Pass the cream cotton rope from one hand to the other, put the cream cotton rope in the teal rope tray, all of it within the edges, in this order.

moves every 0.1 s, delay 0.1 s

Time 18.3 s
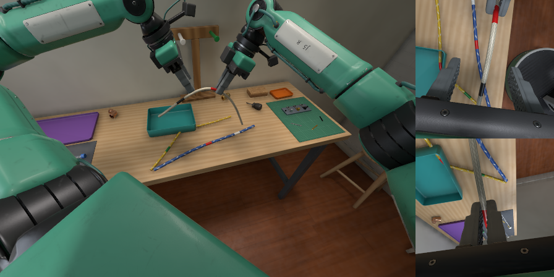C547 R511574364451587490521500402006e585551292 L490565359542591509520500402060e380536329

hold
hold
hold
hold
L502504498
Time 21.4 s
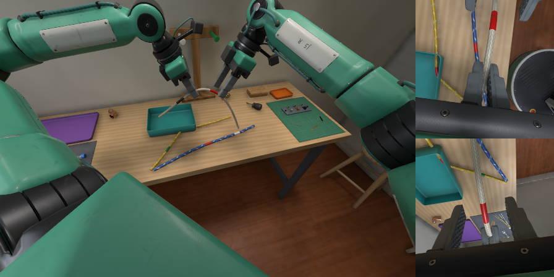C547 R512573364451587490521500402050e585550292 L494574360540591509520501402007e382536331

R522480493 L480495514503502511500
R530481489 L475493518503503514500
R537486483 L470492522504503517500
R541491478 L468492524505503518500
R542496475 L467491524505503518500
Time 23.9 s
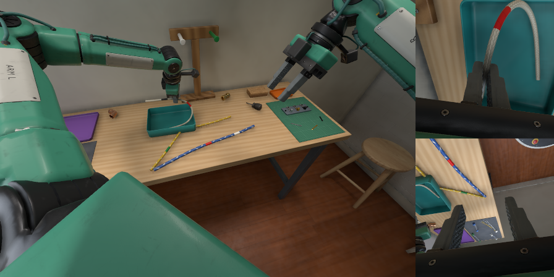C547 R548564345451587490521500402050e618551276 L468615411494596528501528404007e398533344

L505534507496510496500e515504511
L502529507495514498500e517501511
L500523506495515500500e518498510
L499518505495514500500e518499510
L499513504496511500500e517499509
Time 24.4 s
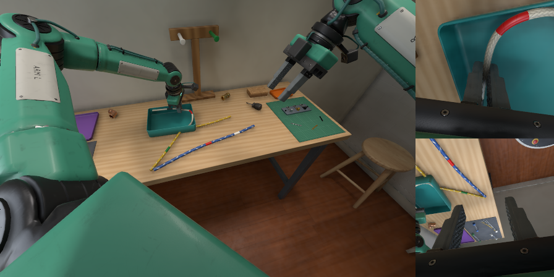C547 R548564345451587490521500402050e618551276 L470633415504598519480520404007e405535349

L499511502497509501500e513501507
L500506501499506501500e509502505
Le506500503
hold
L500498499500500500500
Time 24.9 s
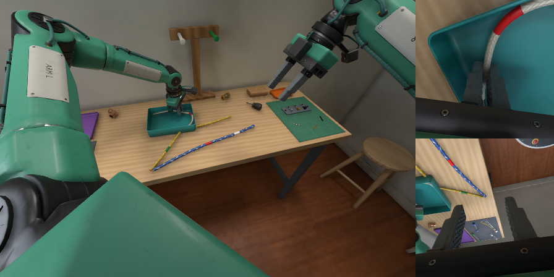C547 R548564345451587490521500402050e618551276 L470637417505599515469516406007e410535351

hold
hold
L500498498500500500523
hold
hold
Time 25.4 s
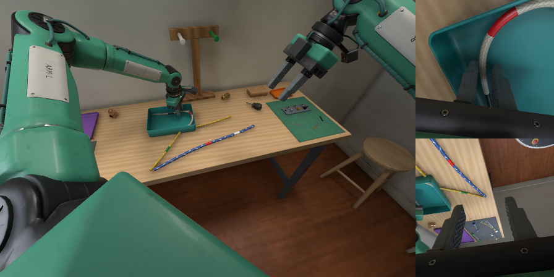C547 R548564345451587490521500402050e618551276 L470637417505599515469516406027e410535351

hold
hold
hold
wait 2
L500494498
L500486498
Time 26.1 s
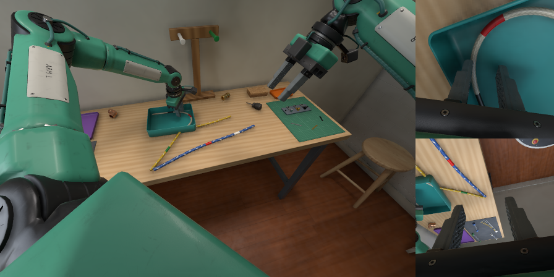C547 R548564345451587490521500402050e618551276 L470637417505599515469516406030e410535351

L500477496
L500469493
L499464485
L499463474
L499465469
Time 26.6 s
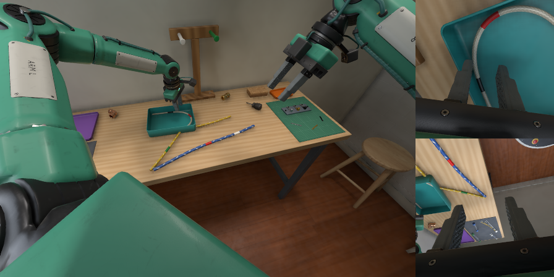C547 R548564345451587490521500402050e618551276 L469624413505599515469516406030e404530347

L498470469
L498476474
L499482480499500500500
L500489487
L500495493
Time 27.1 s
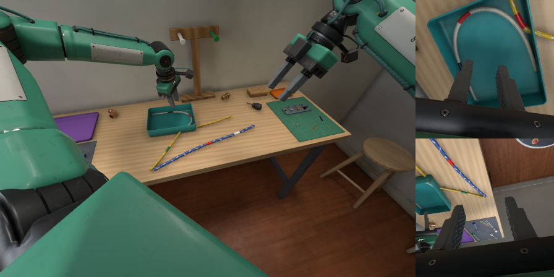C547 R548564346451587490521500402050e618551276 L468609400505599516469516407030e393528338

L500498497
hold
hold
hold
hold
